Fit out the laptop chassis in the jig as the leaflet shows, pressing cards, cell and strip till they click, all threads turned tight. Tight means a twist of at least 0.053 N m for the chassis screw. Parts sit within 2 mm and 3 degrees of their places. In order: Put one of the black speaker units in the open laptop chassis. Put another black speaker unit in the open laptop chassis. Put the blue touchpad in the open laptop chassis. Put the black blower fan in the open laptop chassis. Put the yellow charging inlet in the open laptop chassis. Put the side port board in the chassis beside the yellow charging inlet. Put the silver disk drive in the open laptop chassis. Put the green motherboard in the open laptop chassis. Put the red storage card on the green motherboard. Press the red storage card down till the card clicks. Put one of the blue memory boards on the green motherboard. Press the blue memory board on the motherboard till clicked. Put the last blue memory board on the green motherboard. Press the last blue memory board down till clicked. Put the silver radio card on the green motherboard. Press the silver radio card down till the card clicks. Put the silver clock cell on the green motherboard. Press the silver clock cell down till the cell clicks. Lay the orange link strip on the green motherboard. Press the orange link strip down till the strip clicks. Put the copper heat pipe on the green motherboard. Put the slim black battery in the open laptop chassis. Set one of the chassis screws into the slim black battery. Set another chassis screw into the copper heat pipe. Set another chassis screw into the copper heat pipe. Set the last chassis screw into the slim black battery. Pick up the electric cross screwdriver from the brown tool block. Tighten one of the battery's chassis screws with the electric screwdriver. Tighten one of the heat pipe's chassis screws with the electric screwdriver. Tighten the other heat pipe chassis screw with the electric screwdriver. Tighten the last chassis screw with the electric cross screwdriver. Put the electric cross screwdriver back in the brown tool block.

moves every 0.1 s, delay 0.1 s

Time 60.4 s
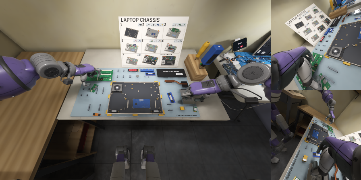C560 R568608297499600494402500518019t517523606i517570608m506544574r490540566e624534237 L438607329501600500446501416036t515488612i515419613m506457574r490460566e378539255 E500560

R492520490499488500500
R494520491499492500500 L500500500
R496519493499495500500
R498515496
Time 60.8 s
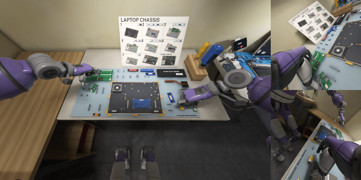C560 R566616293500600492400500502019t517523606i517570608m506544574r490540566e623541240 L437607329501600500449501414036t515488612i515419613m506457574r490460566e377538253 E500560

R499510499
R500506500
hold
hold
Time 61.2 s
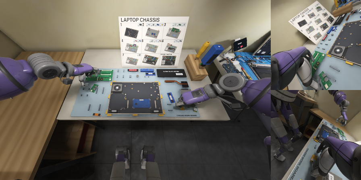C560 R565620292500600492400500501019t517523606i517570608m506544574r490540566e622543240 L437607329501600500449501414036t515488612i515419613m506457574r490460566e377538253 E500560

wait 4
L500500499
hold
hold
hold
R499504500501499500500
R498508500
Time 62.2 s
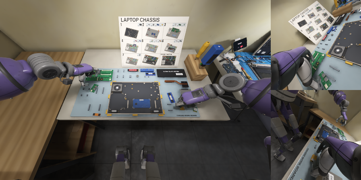C560 R565620292500600492400500501019t517523606i517570608m506544574r490540566e622543240 L437607329501600500449501414036t515488612i515419613m506457574r490460566e377538253 E500560

R498509500
R499507500
hold
hold
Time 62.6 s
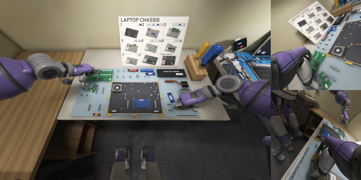C560 R565623292500600493400500500019t517523606i517570608m506544574r490540566e621545241 L437607329501600500449501414036t515488612i515419613m506457574r490460566e377538253 E500560

hold
Rt501505501i501494500
Rt501511501i501489500
Rt500502500i500498499
Rt500503498i500497498m500500497r500500498
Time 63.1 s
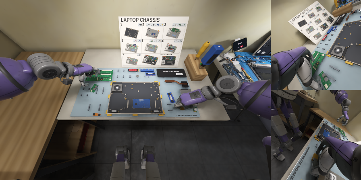C560 R565623292500600493400500500012t517527607i518565608m506544574r490540566e621545241 L437607329501600500449501414036t515488612i515419613m506457574r490460566e377538253 E500560

Rt500502498r500500497
Rm500500497
Rt501504499i501496499m500500497r500500497
Rt501505499i501495499m500500497r500500497
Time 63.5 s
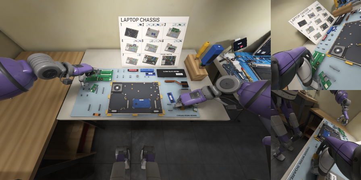C560 R565623292500600493400500500010t517529606i518564607m506544571r490540563e621545241 L437607329501600500449501414036t515488612i515419613m506457574r490460566e377538253 E500560

Rt501506498i501494498m500500497
Rm500500497r500501497
Ri501494498m500500497r500501497
Rm500500497
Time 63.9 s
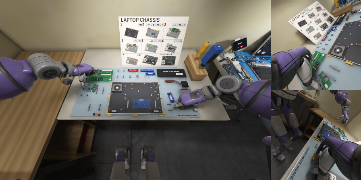C560 R565623292500600493400500500010t517529606i518564607m506544568r490541560e621545241 L437607329501600500449501414036t515488612i515419613m506457574r490460566e377538253 E500560

Rm500500497r500501497
R500497500
R500490500m500501498
R495484507
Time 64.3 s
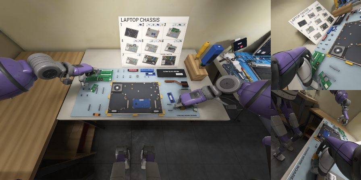C560 R565623292500600493400500500010t518529606i518564608m506544564r490542557e622545241 L437607329501600500449501414036t515488612i515419613m506457574r490460566e377538253 E500560

R487483517e496505513
R478488529e490517523
R471493537
R467497542
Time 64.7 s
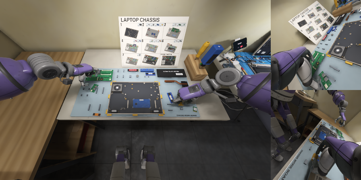C560 R560617298500600493400500500010t518529607i518564608m506545563r490542556e620547246 L437607329501600500449501414036t515488612i515419613m506457574r490460566e377538253 E500560

R466499543 L500501500
R467500542
R467501542501500500500
R468502541
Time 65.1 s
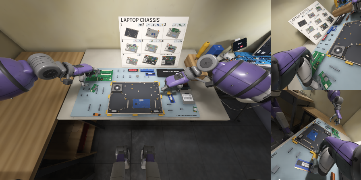C560 R546616316500600492400500500010t518529607i518564608m506545563r490542556e609559262 L437607329501600500449501414036t515488612i515419613m506457574r490460566e377539253 E500560

R469504539
R476508530e473506526
R485513519e482504515
R494513509
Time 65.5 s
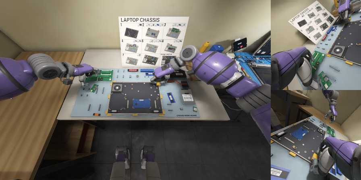C560 R534618331500600492400500500010t518529607i518564608m506545563r490542556e595564276 L437607329501600500449501414036t515488612i515419613m506457574r490460566e377539253 E500560

R498507503
hold
R500501500
hold
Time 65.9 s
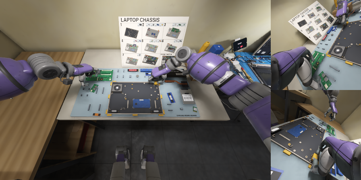C560 R532622334500600493400500500010t518529607i518564608m506545563r490542556e592565278 L437607329501600500449501414036t515488612i515419613m506457574r490460566e377539253 E500560

hold
hold
R500501500500501500500
R500503500499502500500
R500504500
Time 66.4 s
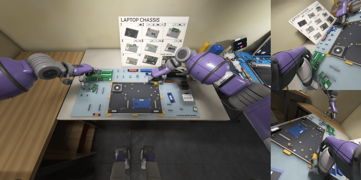C560 R532622334500600493400500501010t518529607i518564608m506545563r490542556e593565278 L437607329501600500449501414036t515488612i515419613m506457574r490460566e377539253 E500560

R500505500
R500505500
R500504500
R500502500t500506498i501493497r500501500
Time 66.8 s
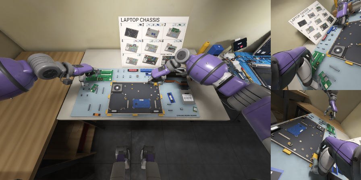C560 R532624334500600492400500502010t518529607i518564608m506545563r490542556e592566277 L437607329501600500449501414036t515488612i515419613m506457574r490460566e377539253 E500560

R500501500
hold
hold
Rt500503499i500497499 L498506499499497500500t501495495i500504495
Rt501500500i500499500 L496511498499495499500
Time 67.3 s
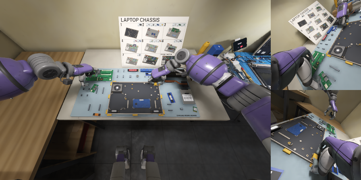C560 R532624334500600492400500502010t518529607i518564608m506545563r490543556e592566278 L437607329501600500449501414036t515488612i515419613m506457574r490460566e377539253 E500560

Rt500499500i500501500 L494515498498492496500i501504496
R501499500t500498500i500502500 L494515498498489495500t501496498i501503498
R506491499500502500500t500497501i500503500 L494517497498487494500t500499500i500499500
R512482498500506500500t499497500i499504500m500499503r500499503 L494517497498488495500t500495499i500503499m500500499r500500499
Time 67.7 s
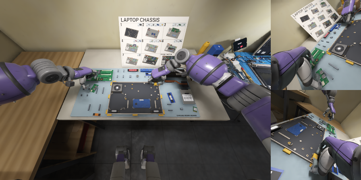C560 R532624334500600492400500502011t518528607i518565608m506545563r490543556e592566277 L435613328505600498459500409028t516483607i516423608m506457574r490460566e377540252 E500560

R524479497501515500500m500500506r500499505 L495517498498491496500t500499500i500501500m500500501r500500501
R532481495502523500500m500500506r500499505 L497516499499495498500t501497499i501505499m500500499r500500499
R536485494502530500500m500500506r500499505 L499512499500497499500t501500500i500501500m500500501r500500501
R536487494502534499500m500499505r500499505 Lt500499500i500502500m500500499r500500499
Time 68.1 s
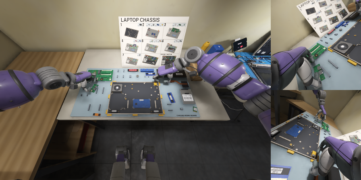C560 R541617333499600494402500521016t517526607i517568608m506545568r490542560e602562270 L433620327511599497471500404024t516480606i516426607m506457574r490460566e378542251 E500560

R535489494502536499500m500499504r500499504 L500501500t500501500i500499500m500500501r500500501
R534489494502535499500m500499503 Lt500501500
R535489494502533499500r500499501 Li500499500
R536489494502530499500m500500501
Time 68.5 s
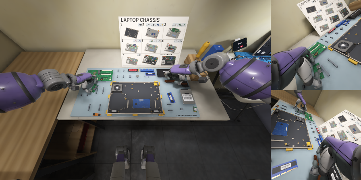C560 R556612330499600498425500566016t517525607i517569608m506544573r490541565e615554255 L433621327512599497472500404023t516480606i517426607m506457574r490460566e378543251 E500560

R534490495501522499500
R529492496500513499500
R518495498
hold
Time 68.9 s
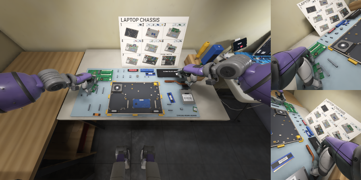C560 R570607328500600500450500586016t517525607i517569608m506543574r490540566e621545245 L433621327512599497472500404024t517480606i517426607m506457575r490460566e378543252 E500560

R500500500500500500500
hold
hold
L500506500500501500500
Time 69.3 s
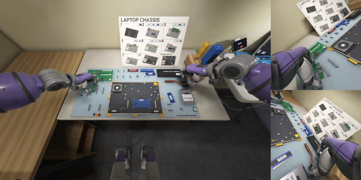C560 R571607328500600500451500587016t517525607i517569608m506543574r490540566e621544244 L433621327512599497472500404024t517480606i517426607m506457575r490460566e378543251 E500560

L500512500
L500513500
L500510500
L500505500
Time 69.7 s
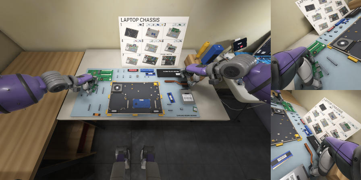C560 R571607328500600500451500587016t517525607i517569608m506543574r490540566e621544245 L433625327512599497471500404024t517480606i517426607m506457575r490460566e378545252 E500560

hold
hold
Lt500498500i500502500
Lt501493500i501508500
Lt501491501i501506501
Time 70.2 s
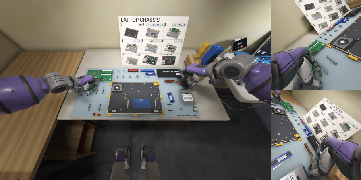C560 R571607328500600500451500587016t517525607i517569608m506543574r490540566e621544245 L433626327512599497471500404023t517479606i517427607m506457575r490460566e379545252 E500560

Lt500498500i500502500m500500499r500500499
Lt499504500i500501500m500500499
Lt499502499i500504499
Lt500499499i501505499m500500498r500500498
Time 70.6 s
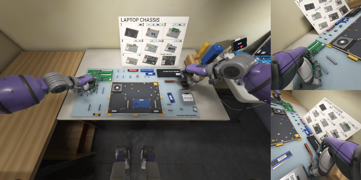C560 R571607328500600500451500587016t517525607i517569608m506543574r490540566e621544245 L433626327512599497471500404018t517477606i517432608m506457574r490459566e379545252 E500560

Lt501496499i501505498m500500497r500500497
Li501504499m500500497
Lt500497499m500500497r500500497
Lt500496499m500500497r500499498
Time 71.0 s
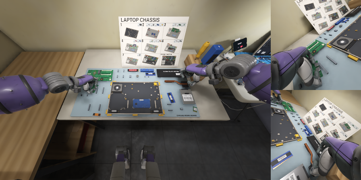C560 R571607328500600500451500587016t517525607i517569608m506543574r490540566e621544245 L433626327512599497471500404015t517476606i518434607m506457571r490459563e379545252 E500560

L500500500i500506498r500499498
L500493500t500495498m500500498r500499498
L503485500
L515480500t500494497i501508497m500499498r500500498
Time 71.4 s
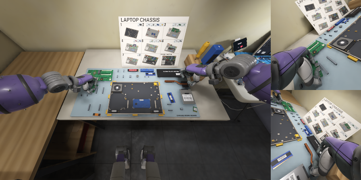C560 R571607328500600500451500587016t517525607i517569608m506543574r490540566e621544245 L433624327512599497472500404015t517475607i517434608m506456568r490458560e378545252 E500560

L529481498
L544487497500498500500t500493497i502509496m500499498r500499498
L552494497500497500500
L555498497500496500500t500492496i502510495m500500498r500499498
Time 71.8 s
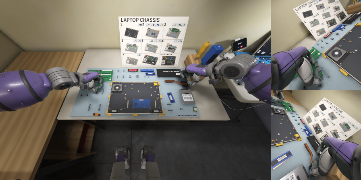C560 R571607328500600500451500587016t517525607i517569608m506543574r490540566e621544245 L447617326512599497473500404015t517475607i517434608m506455566r490458558e380546255 E500560

L555499497500495500500
L555500497500495500500
L555500497500494500500m500500498e535528530
L554500497500494501500e539526530
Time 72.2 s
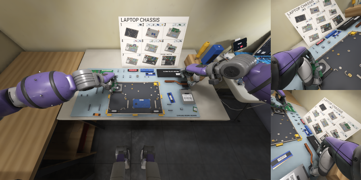C560 R571607328500600500451500587016t517525607i517569608m506543574r490540566e621544245 L470617325512599498480500402015t517474607i518434608m506455564r490457557e390558266 E500560

L553500497500494501500e542525528
L554500496500494500500e547525526
L553500497501494500500e550523523
L553500497501494500500e552520520
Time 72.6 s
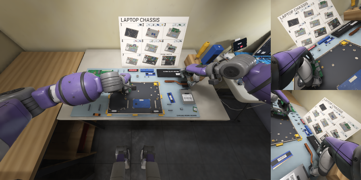C560 R571607328500600500451500587016t517525607i517569608m506543574r490540566e621544245 L492617323512599499489500401015t517474607i518434608m506455563r490457556e407569277 E500560

L555500496500494500500e556517518
L554500497500495500500e556512514
L554500497500496500500e556509511
L551502497501497501500e554506507
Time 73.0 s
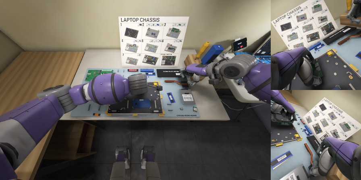C560 R571607328500600500451500587016t517525607i517569608m506543574r490540566e621544245 L515617322512599500497500400015t517474607i518434608m506455563r490457556e430576285 E500560

L547505497501498500500e549505503
L534509497e534504499
L520513498e519504497
L508510499500500500500
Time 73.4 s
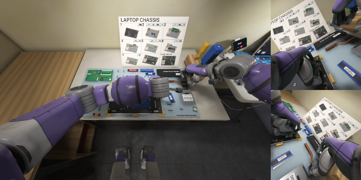C560 R571607328500600500451500587016t517525607i517569608m506543574r490540566e621544245 L531620321511599501500501400015t517474607i518434608m506455563r490457556e450578286 E500560

L502505500
L500502500
hold
hold
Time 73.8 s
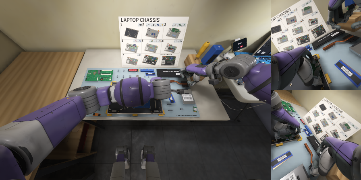C560 R571607328500600500451500587016t517525607i517569608m506543574r490540566e621544245 L533622321511599500500500400015t517474607i518434608m506455563r490457556e452579286 E500560

hold
L499501500501500497500
L498502500502499496500
L498502500502499496500
hold
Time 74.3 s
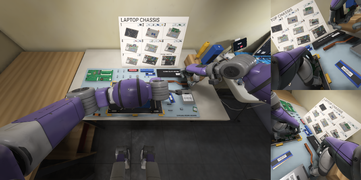C560 R571607328500600500451500587016t517525607i517569608m506543574r490540566e621544245 L533623321515599502501502400015t517474607i518434608m506455563r490457556e450580285 E500560

L500500501
hold
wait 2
L501501500
L501502500500500501500
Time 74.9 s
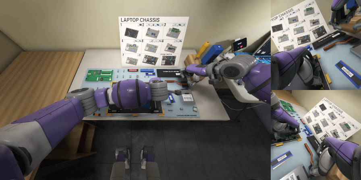C560 R571607328500600500451500587016t517525607i517569608m506543574r490540566e621544245 L533623321516599503501503400015t517474607i518434608m506455563r490457556e450580284 E500560

L500503500
L500504500
L500504500
L500504500
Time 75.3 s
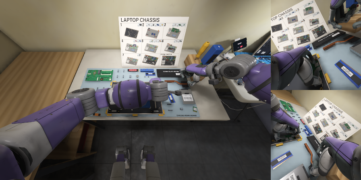C560 R571607328500600500451500587016t517525607i517569608m506543574r490540566e621544245 L533624321515599503501503400015t517475607i518434608m506455563r490457556e450580284 E500560

hold
hold
R503504493500505500500t501505500i501495500 Lt500496498i501505498
R507509486499511501500 Lt500500501i500501500
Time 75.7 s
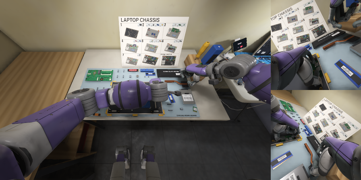C560 R571607328500600500451500587015t517525607i517568608m506543574r490540566e621544245 L533625321515599503501503400015t517474607i518433608m506455563r490457556e450581284 E500560

R510512481499520502500i501495500 Lt500501500i500499500
R510512480499528503500 L499500500t500502500i500498500
R509514479499532503500t500501500 L495493500500501500500t500503500i500497500
R508515481500532503500t500498499i500498499 L488484501t499504500i499495500m500500501r500500501
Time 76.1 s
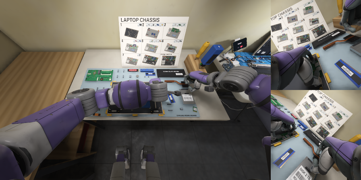C560 R575612320497600499481500598008t518530607i518563608m506543574r490540566e623540239 L532624321515599503501503400017t517476607i518432608m506455563r490457556e450581284 E500560

R507517485501524502500t499501498i500496498m500500498r500500499 L474481503500502501500m500501506r500502505e474492506
R505517491501513501500t500500499i500499500m500501500r501500500 L461485504500503501500m500501508r500501505e461490504
R502513495500506501500t500503499i500498499m500500499r500500499 L453489504500505501500m500501508r500501505e452489500
R501506499t500501501i500502501m500500501r500500501 L452492504499507502500m500500506r500501505e450487496
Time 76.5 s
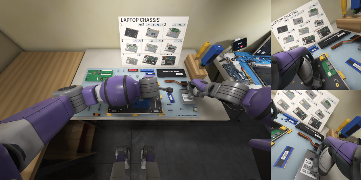C560 R577619314494600501510499600007t518531605i518561607m506544573r490540565e623540236 L520618322515599503497503400022t516479607i517428608m506457569r490459561e440578286 E500560

L453493504499508503500e451484494
L453494505499509503500m500500502r500501503e452482492
L453495504500509503500m500500501e453481489
L456495504500509503500e457479487
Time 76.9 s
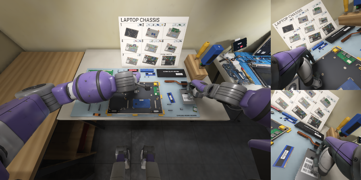C560 R578620314494600501511500599006t517532606i518562608m506543574r490540566e623541236 L500615324511599500485502401022t516479607i517428608m506457573r490460565e419572283 E500560

L457494504500510503500e459477485
L456495504500510503500e461476483
L456495503500510503500
L456495504500510502500
